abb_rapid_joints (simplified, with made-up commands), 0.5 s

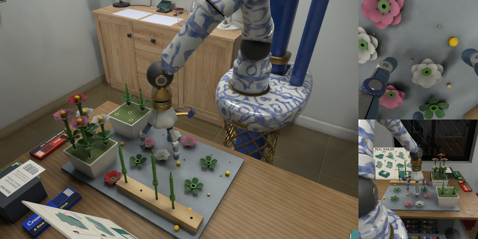R joints -12 38 -38 115 37 39 -58, 456 -132 846, 0 0 -100, 99 14 0, 103, tips 0 -41 157, 60 34 149, -60 34 149. Torso joints 522. Base. Camera 968 263 1426, -67 -44 -60, -54 84 -1
MoveAbsJ [-12.1,38.3,-38.0,114.8,37.0,39.4,-57.7], v10, fine, tool0;
g_MoveTo 103.1;
Set_thumb [0.0,-40.6,157.2];
Set_index [59.6,34.4,148.9];
Set_middle [-60.0,34.5,149.2];
Set_torso [522.5];
Set_base [0.0,0.0,0.0];

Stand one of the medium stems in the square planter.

g_MoveTo 142.1;
Set_thumb [0.0,-82.0,146.5];
Set_index [71.2,40.6,146.3];
Set_middle [-71.2,41.4,146.5];
